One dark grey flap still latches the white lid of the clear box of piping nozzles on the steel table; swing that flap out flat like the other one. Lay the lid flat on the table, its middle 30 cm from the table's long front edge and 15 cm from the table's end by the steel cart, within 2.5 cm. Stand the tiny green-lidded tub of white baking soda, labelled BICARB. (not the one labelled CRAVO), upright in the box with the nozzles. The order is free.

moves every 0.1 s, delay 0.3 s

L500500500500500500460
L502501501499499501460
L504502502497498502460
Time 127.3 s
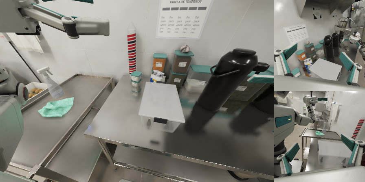C538 R584543294404507527523466591144e633611236 L480496320589507546540538416144e377557318

L509505504493496504460
L515509506489494507467
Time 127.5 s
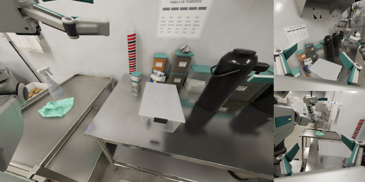C538 R584543294404507527523466591144e633611236 L480496320589507546540538416144e377557318

L520513508485492509500
L523517509483490510500
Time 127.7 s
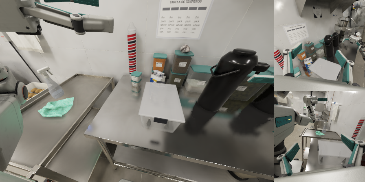C538 R584543294404507527523466591144e633611236 L481497321588509546540537416105e377556319

L524520508483489510500
L524523507483488510500
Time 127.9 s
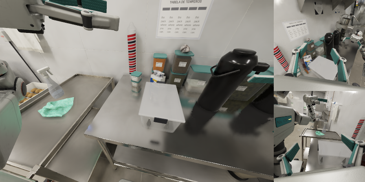C538 R584543294404507527523466591144e633611236 L484498322586515549542533415086e378552320

L524527505483487510500
L525531503483486509500
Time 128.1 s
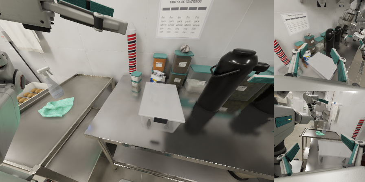C538 R584543294404507527523466591144e633611236 L488501323582525551545527415086e381544322

L526536501484485509500
L526540498484484508500
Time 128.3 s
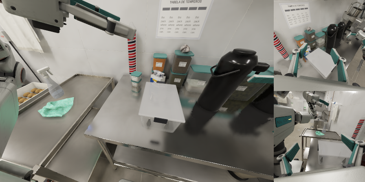C538 R584543294404507527523466591144e633611236 L492505325577535554549521416086e385537323

L526545496485484507500
L526548493485483506500
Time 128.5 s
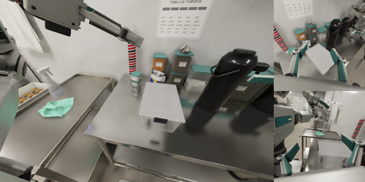C538 R584543294404507527523466591144e633611236 L496510325571544556555516418086e389531325

L526552490485483505500e549486510
L526555487485482505500e551489511
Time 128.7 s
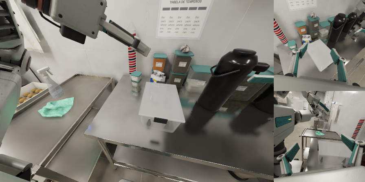C538 R584543294404507527523466591144e633611236 L500517325563552557561511422086e395525327

L526557484486482504500e550487507
L525559482487482504500e548482502
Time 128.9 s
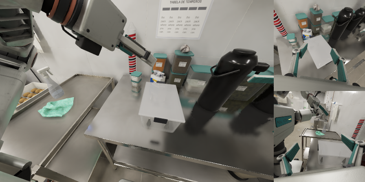C538 R584543294404507527523466591144e633611236 L505525324556559558568507427086e402521328

L525559480487482504500e550482499
L525559478487482505500e554485498
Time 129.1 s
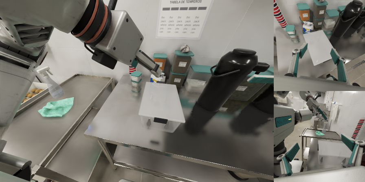C538 R584543294404507527523466591144e633611236 L509534322548566558575503434086e411519330

L525559477487482505500e559496499
L525558475487482505500e562500496
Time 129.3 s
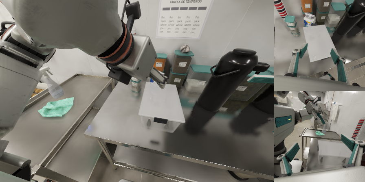C538 R584543294404507527523466591144e633611236 L513544319541571558582500442086e419517331

L524556473487482505500e559507497
L523553473488483505500
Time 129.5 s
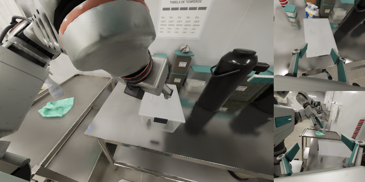C538 R584543294404507527523466591144e633611236 L518556314530577556589498454086e433513330

L520544477489485505500
L515535481492489504500
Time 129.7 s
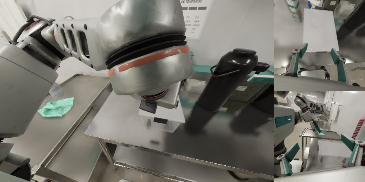C538 R584543294404507527523466591144e633611236 L521563311524581554592498461086e438513330

L509521489495493502500
L504511494
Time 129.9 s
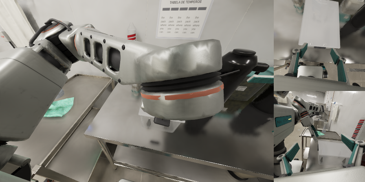C538 R584543294404507527523465591144e633611236 L525572307517585550596499471086e448515329

L502503498499499500500
L501501499
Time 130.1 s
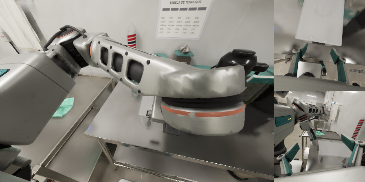C538 R584543294404507527523466591144e632611236 L528578304511588547597500477086e455518328

hold
hold
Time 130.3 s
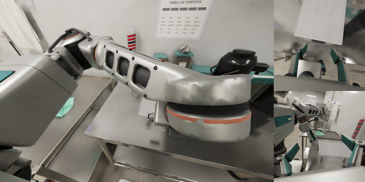C538 R584543294404507527523466591144e632611236 L528579303510588546598500479086e458520328

L499504501502500499500
L498509503504500499500e500496499
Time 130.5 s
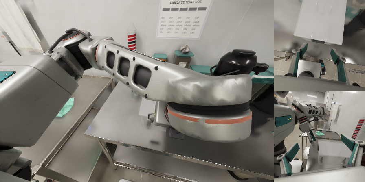C538 R584543294404507527523466591144e633611236 L528579303510588546598500479086e458520328

L497518506507499498500e502493497
L497524508509499498500e504490495
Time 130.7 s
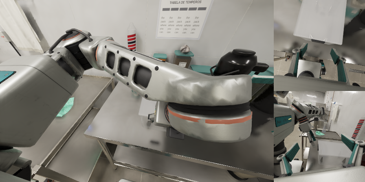C538 R584543294404507527523466591144e632611236 L529579303510588546598500479086e458520328

L497526510509499498500e505490495
L498524510507500499500
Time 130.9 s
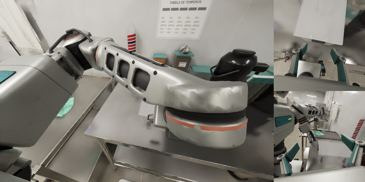C538 R584543294404507527523466591144e633611236 L528581303510587548598500479086e458520328

L499520510504500499500
L500517509e499502499
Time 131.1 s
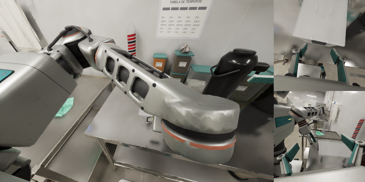C538 R584543294404507527523466591144e633611236 L528585305511584553598500480086e459518327

L501513507e499499500
L501508505e500496498
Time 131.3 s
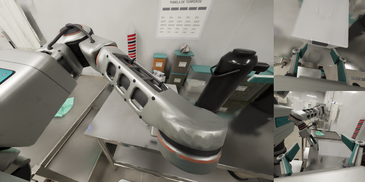C538 R584543294404507527523466591144e633611236 L527589306512582557598500480086e460517326

L501504503e499496499
Le500498499
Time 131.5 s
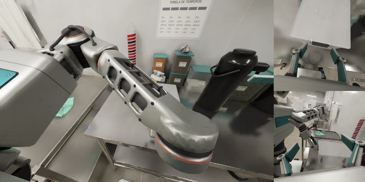C538 R584543294404507527523466591144e633611236 L527592308512581557598500480086e460517326

hold
hold
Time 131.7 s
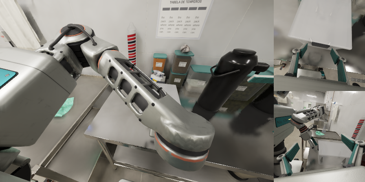C538 R584543294404507527523466591144e633611236 L528593309512581557598500480086e460517326

hold
L500500500
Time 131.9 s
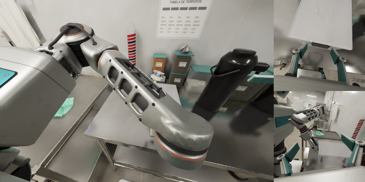C538 R584543294404507527523466591144e633611236 L528593309512581557598500480086e460516326

L500500500500500500460
L500500500500500500460
L500500500500500500460
L500500500500500500460
